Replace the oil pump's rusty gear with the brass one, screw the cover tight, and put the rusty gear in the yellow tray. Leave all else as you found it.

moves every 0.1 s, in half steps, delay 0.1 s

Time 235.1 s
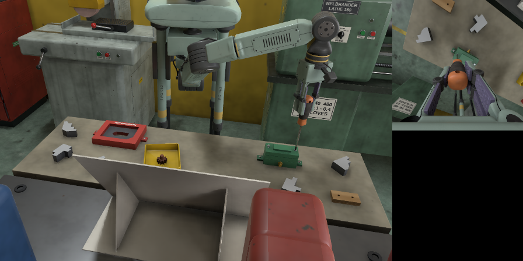C532 R590615473501600500402500478031e509588497

R502506501502624501500
R502506501502614501500e500500500
R502506501502576501500
hold
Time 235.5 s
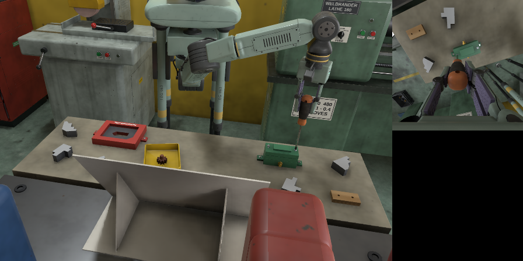C532 R590615473501600500417501556031e510587498

R500506500500506500500
hold
hold
R501498498
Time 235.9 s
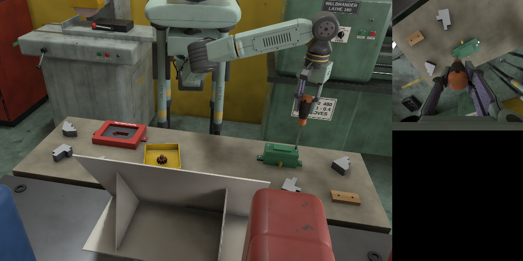C532 R590615473501600499421501561031e509587498

R501492498502494501500
R500492500502452501500
R498498499500408500500
R499502498498384499500
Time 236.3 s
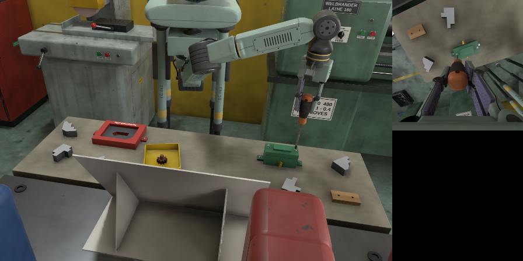C532 R590614473500600501409500541031e510588498

R499502498500380500500
R500500500500382500500
R499500498500382500500
R499500496500378500500
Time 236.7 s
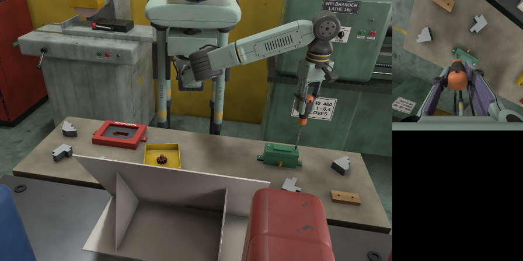C532 R590614472500600500410500457031e511592495

R501500496500380500500e504504499
R502500499500380500500e501496502
R501498498500380500500e501496502
R501500498500378500500e502500501
